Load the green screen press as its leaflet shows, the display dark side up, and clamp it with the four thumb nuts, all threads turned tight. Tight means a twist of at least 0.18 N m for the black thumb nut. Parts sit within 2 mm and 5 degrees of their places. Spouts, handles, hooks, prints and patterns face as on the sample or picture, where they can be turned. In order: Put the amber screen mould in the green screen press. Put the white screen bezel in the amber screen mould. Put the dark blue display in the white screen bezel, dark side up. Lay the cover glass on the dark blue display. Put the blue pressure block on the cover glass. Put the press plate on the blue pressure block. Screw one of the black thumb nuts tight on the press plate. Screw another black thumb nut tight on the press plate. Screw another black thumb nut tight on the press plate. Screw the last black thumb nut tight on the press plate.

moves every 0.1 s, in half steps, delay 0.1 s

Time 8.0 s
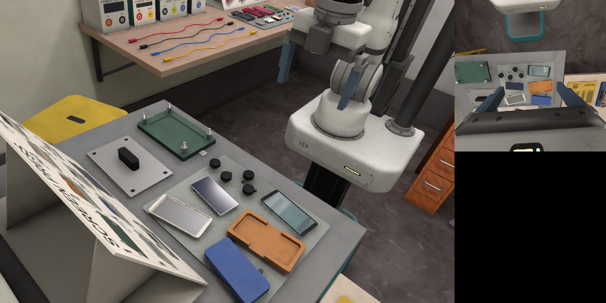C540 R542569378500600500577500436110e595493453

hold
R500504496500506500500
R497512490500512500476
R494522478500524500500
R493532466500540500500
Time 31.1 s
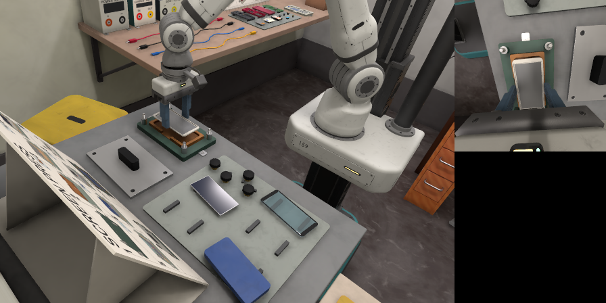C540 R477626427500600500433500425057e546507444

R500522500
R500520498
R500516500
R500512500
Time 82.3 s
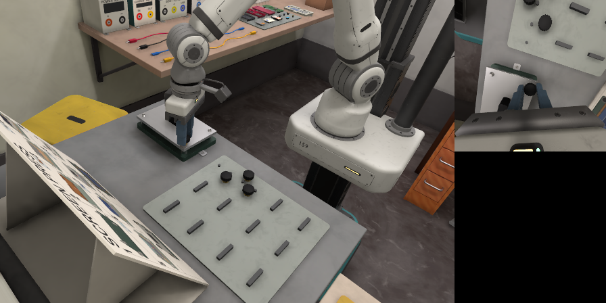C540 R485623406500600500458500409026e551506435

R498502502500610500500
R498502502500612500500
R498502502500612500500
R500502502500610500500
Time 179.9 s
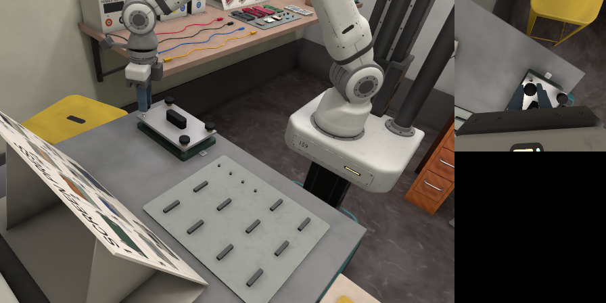C540 R456619432500600500510500600025e535514445

R498504502
R500502500
hold
hold
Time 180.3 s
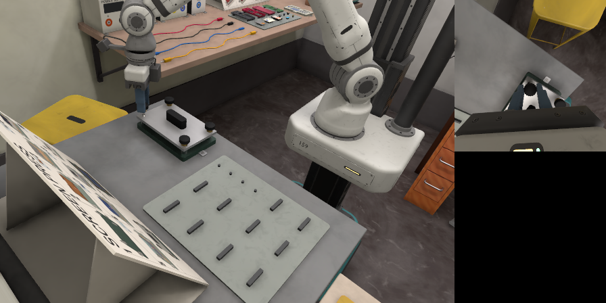C540 R455620433500600500506500600025e534514446

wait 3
R500504498
R500506498
R500508500
R500508500
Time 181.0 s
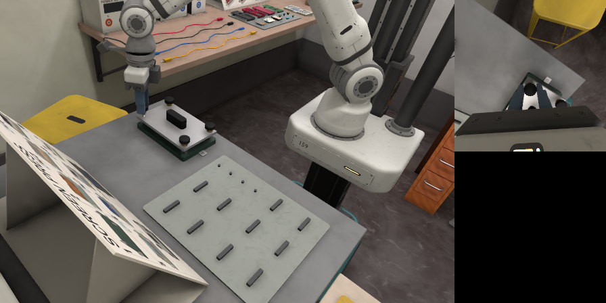C540 R455621432500600500506500600025e534515445

R500508500
R500506500500504500500
R500504500500522500500
R500502500500548500500
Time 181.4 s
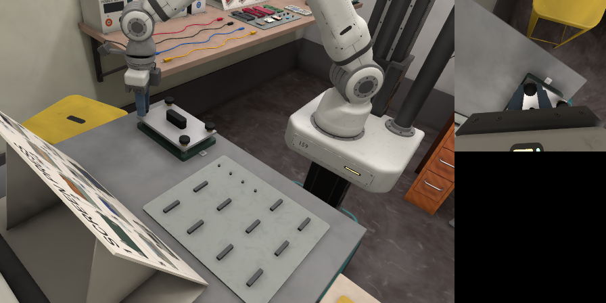C540 R455623432500600500510500600026e533515445

R500502500500576500500
R500502500500598500500
R500502500500610500500
R500502500500612500500
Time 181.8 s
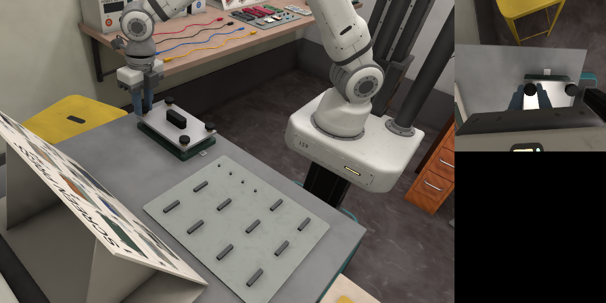C540 R455623432500600500565500576025e533515445

R500502500500612500500
R500502500500612500500
R500502500498612500500
R500502500498610500500
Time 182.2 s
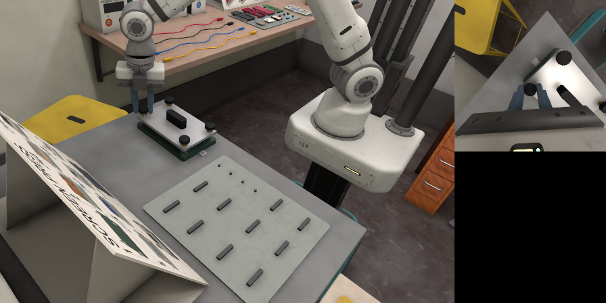C540 R455623432500600500600500503025e533516445

R500502500500610500500
R500502500500612500500
R500502500500612500500
R500502500500612500500
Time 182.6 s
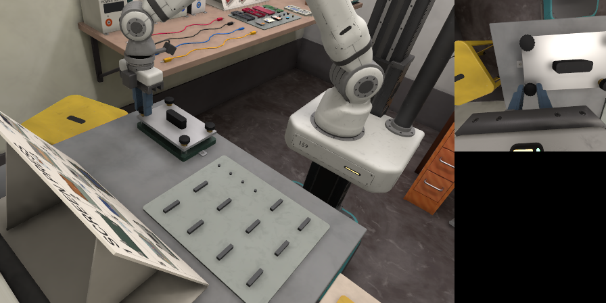C540 R455623432500600500569500428025e533516445

R500502500500612500500
R500502500500612500500
R500502500500612500500
R500502500500612500500
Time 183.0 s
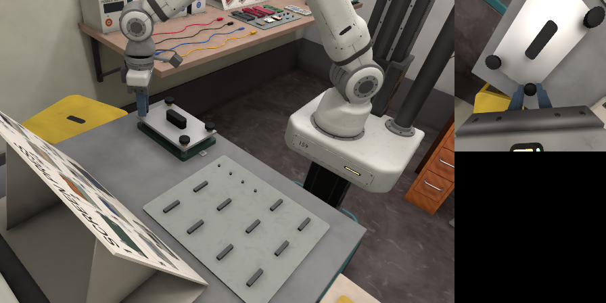C540 R455623432500600500493500400025e533516445

R500502500500610502500
R500502500500610502500
R500502500500612500500
R500502500500612500500
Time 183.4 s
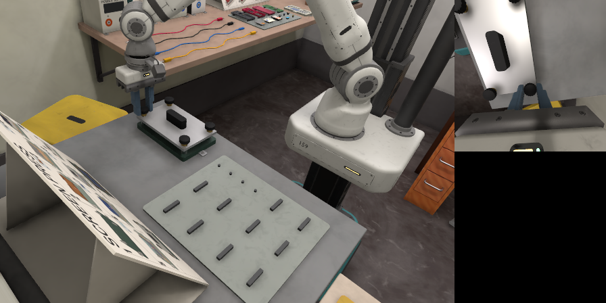C540 R455623432500600500422500438025e533516445

R500502500500610500500
R500502500500610500500
R500502500500612500500
R500502500500612500500
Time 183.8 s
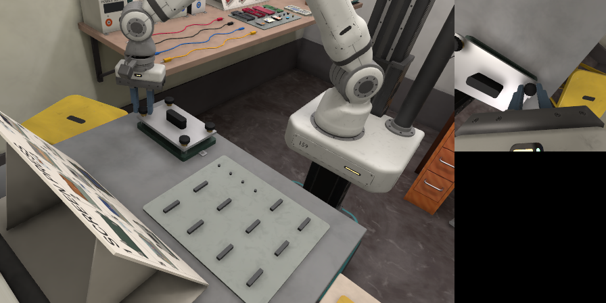C540 R455623432500600500401500517025e533516445

R500502500500610500500
R500502500500606500500
R500502500500588500500
R500502500500564500500
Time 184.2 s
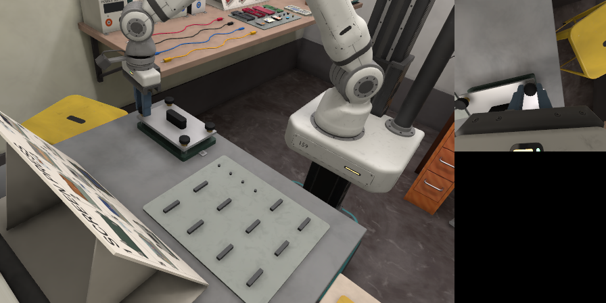C540 R455623432500600500443500582025e533516445

R500502500500534500500
R500502500500512500500
hold
hold
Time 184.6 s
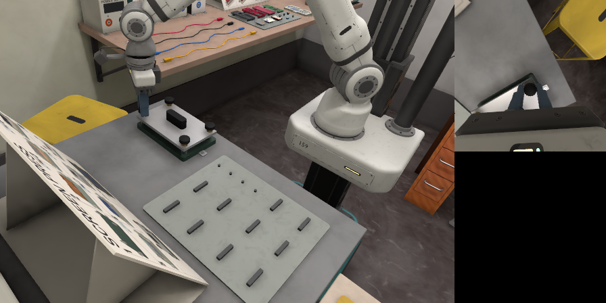C540 R455623432500600500463500593025e533516445

R500502500500500500510
R500502500500500500507
R500502500500480500500
R500502500500456500500
R500500500500428500500
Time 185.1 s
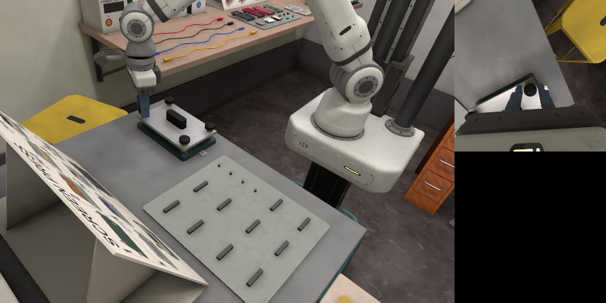C540 R455624432500600500454500589032e533516445

R500498500500406500500
R500498500500398500500
R500500500500398500500
R500500500500396500500
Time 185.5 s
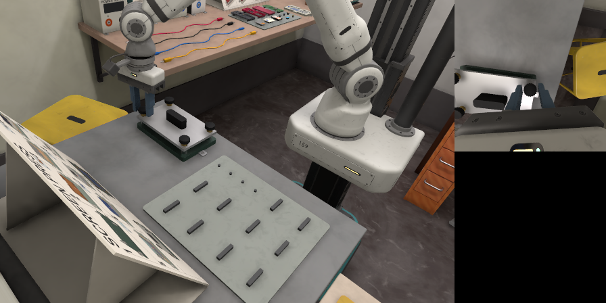C540 R455623432500600500408500539032e533516445

R500500500500396500500
R500498500500398500500
R500500502500398500500
R500500502500396500500
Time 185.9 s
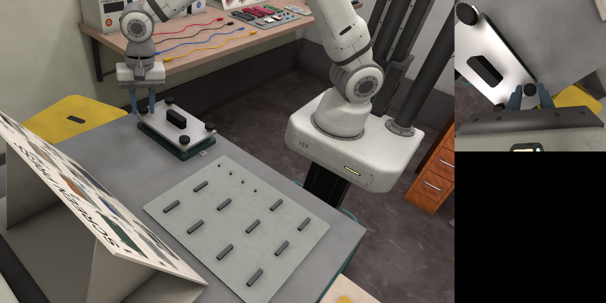C540 R455623432500600500407500463032e533516445

R500500500500396500500
R500500500500396500500
R500500500500396500500
R502500500500396500500
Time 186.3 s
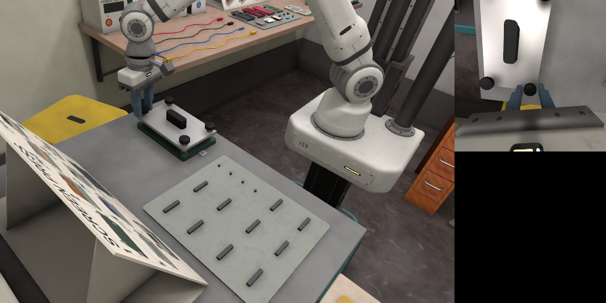C540 R455624432500600500461500408032e533516445

R502498500500398500500
R500498500500398500500
R500500500500396500500
R500500500500396500500
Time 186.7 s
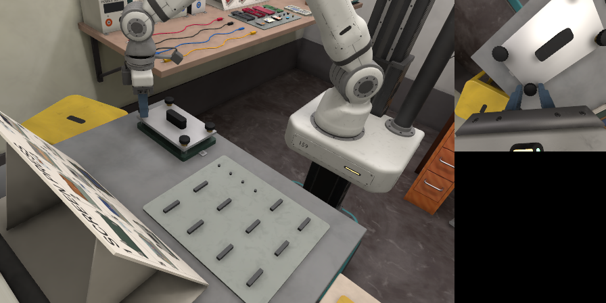C540 R455623432500600499537499407032e533516445

R500500500502396500500
R500500500502396500500
R500500500500396500500
R500500500500398500500
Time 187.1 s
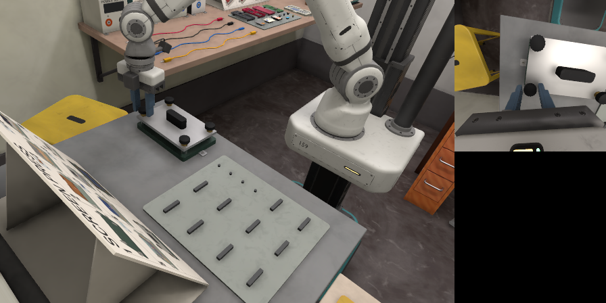C540 R455623432500600500592500461032e533516445

R500500500500398500500
R500500500500396500500
R500498500500396500500
R500498500500396500500
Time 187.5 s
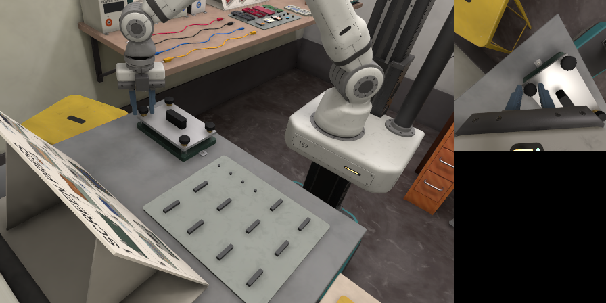C540 R455624432500600500593500537032e533516445

R500500500500396500500
R500500502500398500500
R500500500500400500500
R500500500500418500500
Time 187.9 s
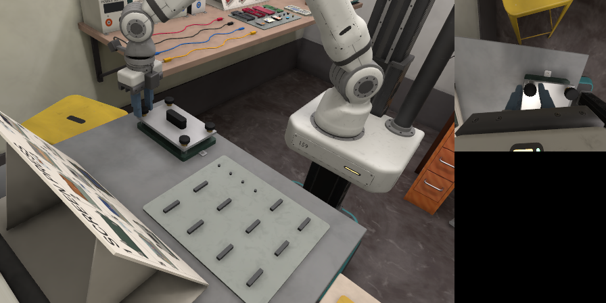C540 R455623433500600500541500591032e533516445

R500500500500442500486
R500500500500470500500
R500498500500498500500
R500498500500526500500
